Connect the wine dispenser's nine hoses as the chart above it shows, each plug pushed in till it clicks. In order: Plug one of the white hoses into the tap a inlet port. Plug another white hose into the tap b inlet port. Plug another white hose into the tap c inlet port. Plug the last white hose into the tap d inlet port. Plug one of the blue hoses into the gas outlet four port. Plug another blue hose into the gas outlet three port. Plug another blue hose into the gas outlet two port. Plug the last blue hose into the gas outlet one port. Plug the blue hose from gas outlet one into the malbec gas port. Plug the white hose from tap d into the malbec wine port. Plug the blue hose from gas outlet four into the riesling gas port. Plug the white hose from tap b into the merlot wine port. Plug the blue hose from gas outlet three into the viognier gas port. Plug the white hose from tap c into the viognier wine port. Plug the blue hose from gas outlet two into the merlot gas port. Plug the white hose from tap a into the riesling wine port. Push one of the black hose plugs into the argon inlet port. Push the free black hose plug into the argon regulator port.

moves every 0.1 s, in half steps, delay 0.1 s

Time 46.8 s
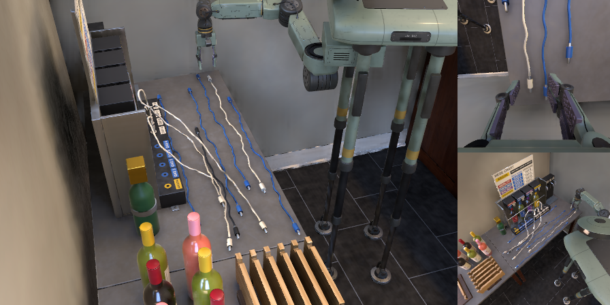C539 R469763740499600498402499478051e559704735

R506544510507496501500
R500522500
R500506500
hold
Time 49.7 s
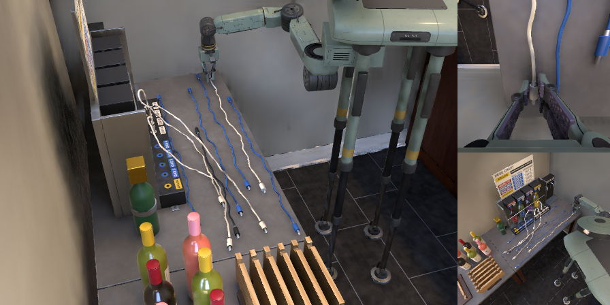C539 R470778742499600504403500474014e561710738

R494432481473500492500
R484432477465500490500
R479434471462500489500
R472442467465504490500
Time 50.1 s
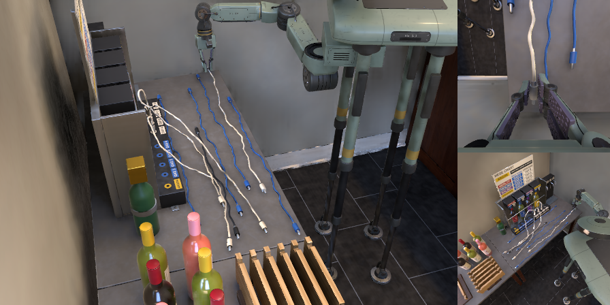C539 R468763737504599484403499474014e557708736

R465448467466508492500
R462458466468512493500
R457462465468518493500
R454470464469520494500
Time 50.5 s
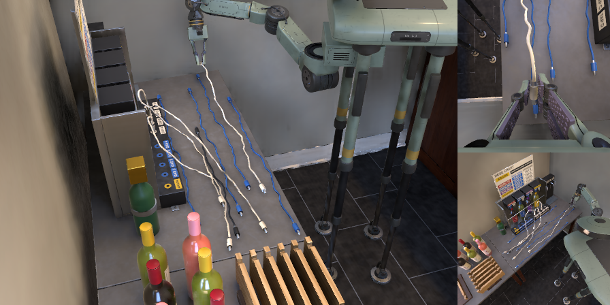C539 R461753730507591459402499481014e544710733

R453474462469520497500
R451478463467520498500
R450478464467520498500
R449480462468520500500
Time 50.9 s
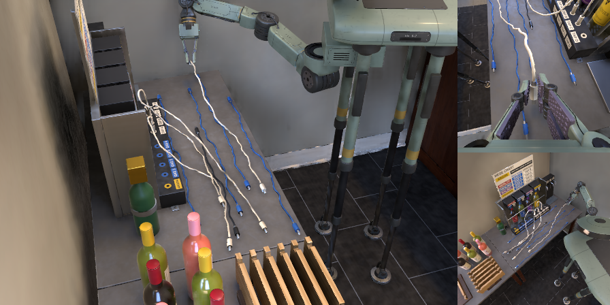C539 R449746721501577436400500498014e531716727

R450478460469522502500
R451480459469522502500
R455482457468520504500
R456486456468520504500
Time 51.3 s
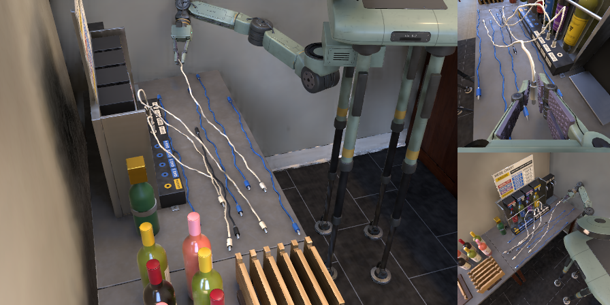C539 R440743713491562422401500511014e527719725

R459486452467522507500e521534520
R464490449468520509500e530538524
R467496445468520509500
R474502441468522509500
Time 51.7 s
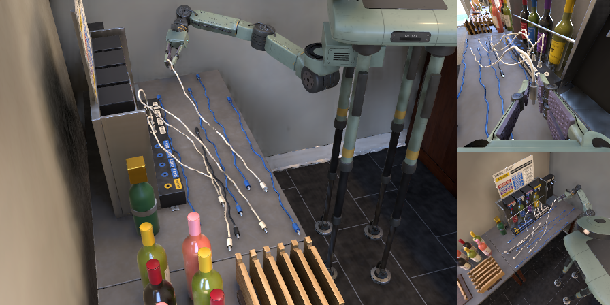C539 R432740703477542412403499525014e530727728

R482506439467522512500
R491508440468522513500
R498514439471522514500
R503520436475522512500
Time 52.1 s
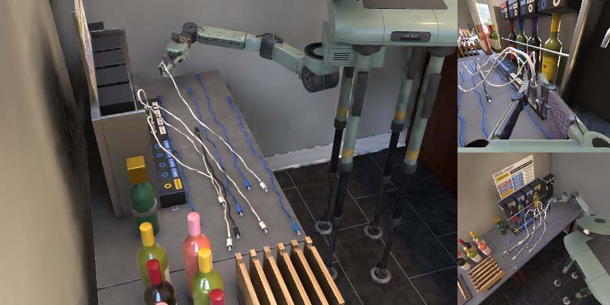C539 R428742688458516411410499543014e543745734

R504528431479524512500e557574507
R493538423489528509500
R476548422497532502500
R447548447500532500500
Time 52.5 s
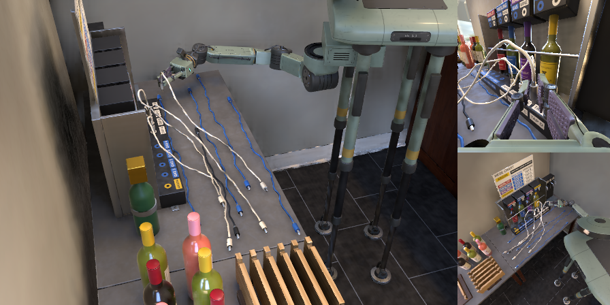C539 R426749673440505420420500560014e551757734

R426546475501530502500
R428534495501518502500
R446522498500508500500
R470510501
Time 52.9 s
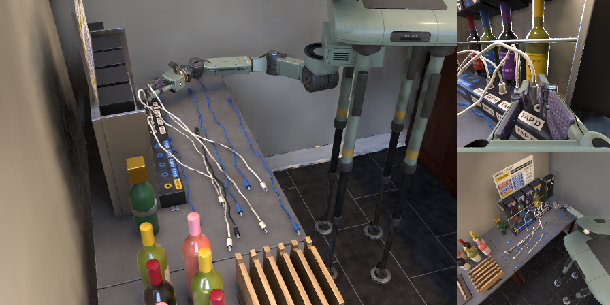C539 R413756670430504429429499570014e546760731

R490504499
hold
hold
hold
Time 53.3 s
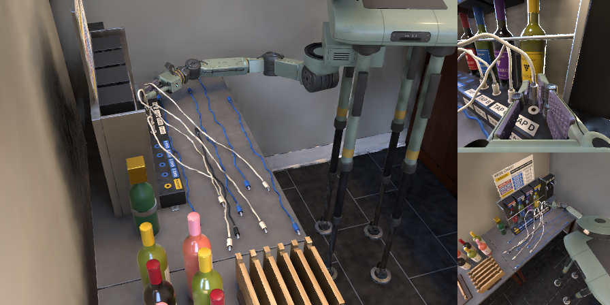C539 R410757669429505430429500571014e542761730

hold
hold
hold
hold
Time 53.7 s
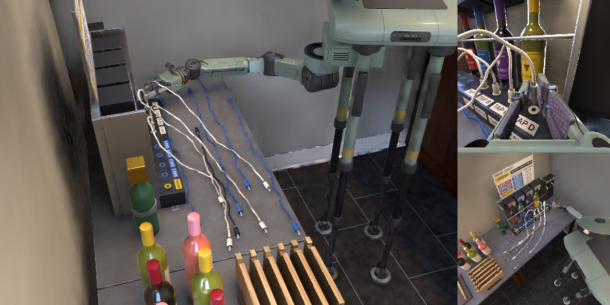C539 R410757669429505429429500571014e543761730

hold
hold
hold
hold
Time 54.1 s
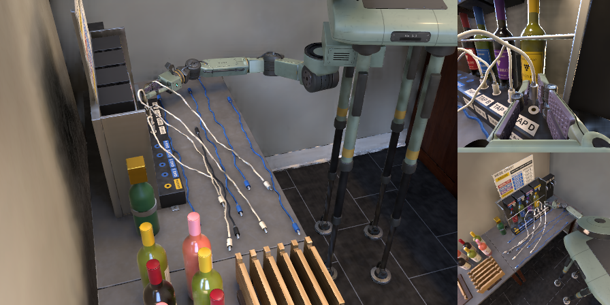C539 R410757669429505429429500571014e543761730

hold
hold
hold
hold
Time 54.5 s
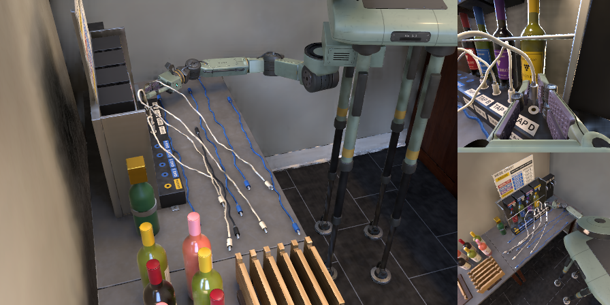C539 R410757669429505429429500571014e543761730

hold
hold
R500510500
R498518501
R498524501
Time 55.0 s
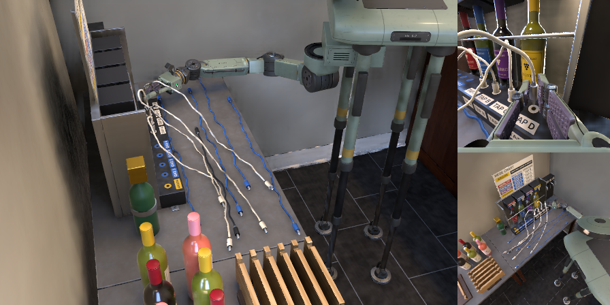C539 R410758669429505430429499571014e543761729

R500524500
R500526500
R500530500502500499500
R499534498504500495500
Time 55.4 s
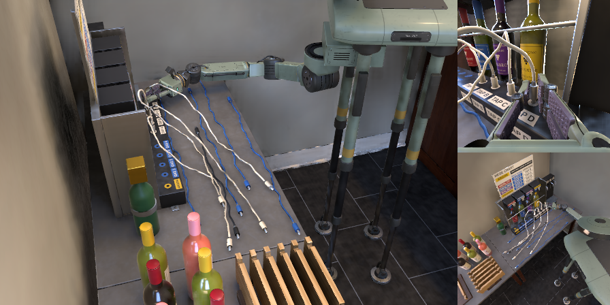C539 R411762670429504429429499571014e543765728

R497534499506500494500
R497542499507500492500
R497548499507500492500
R497546499
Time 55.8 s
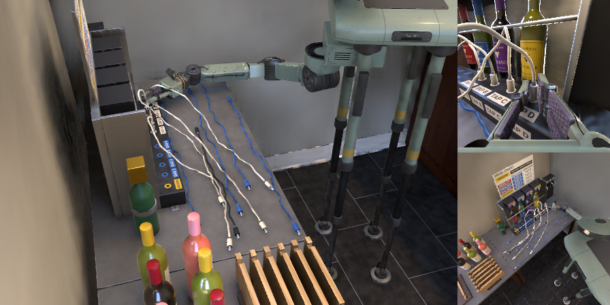C539 R411765670429505430430499571014e543766728

R497538499
R497518499503500494500
R497498499501500497500
R497494499
